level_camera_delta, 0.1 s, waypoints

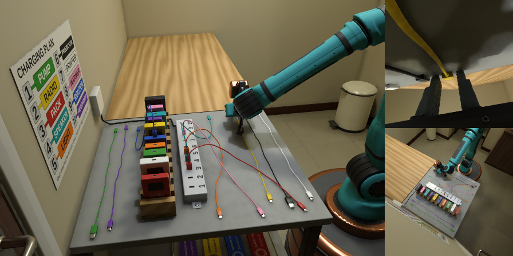R 151 584 1040, -6 59 80, -100 0 -8, 25. Base. Camera 1399, -2 53 85, 100 4 0

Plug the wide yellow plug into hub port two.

R500502500500500500475 B500500500
